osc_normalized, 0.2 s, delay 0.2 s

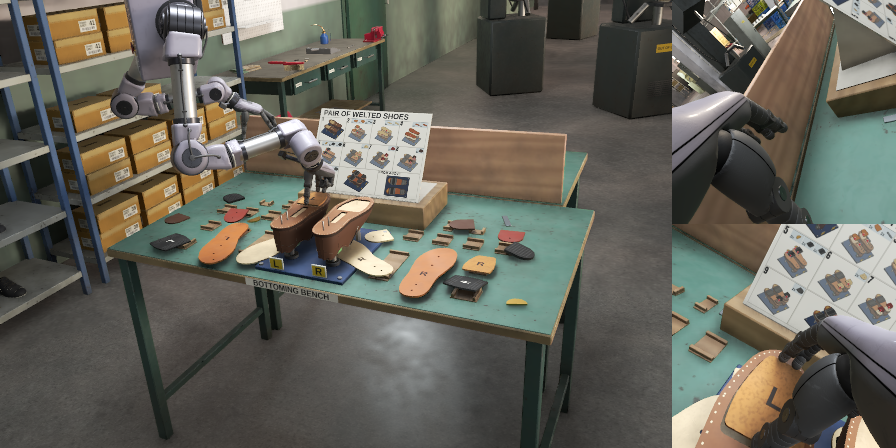R 354 -228 138, -11 15 -98, 71 70 2, 79, tips 15 1 126, 25 94 126, 5 95 125, -11 40 63, -27 38 57. L 307 289 220, 16 0 -99, -97 18 -16, 96, tips 15 12 123, 26 -103 125, 5 -106 125, -16 -106 122, -40 -102 103. Base. Camera -141 -2007 837, 27 87 -40, 94 -33 -7

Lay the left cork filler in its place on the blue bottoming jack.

[-0.001, -0.001, 0.011, 0.000, 0.000, 0.000, -1.00, 0.002, 0.017, 0.003, 0.000, 0.000, 0.000, 0.000, 0.011, 0.001, 0.000, 0.000, 0.000, 0.000, 0.000, 0.000, 0.000, 0.000, 0.000, 0.000, 0.000, 0.000, -1.00, 0.000, 0.000, 0.000, 0.000, 0.000, 0.000, 0.000, 0.000, 0.000, 0.000, 0.000, 0.000, 0.000, 0.000, 0.000, 0.000, 0.000, 0.000]
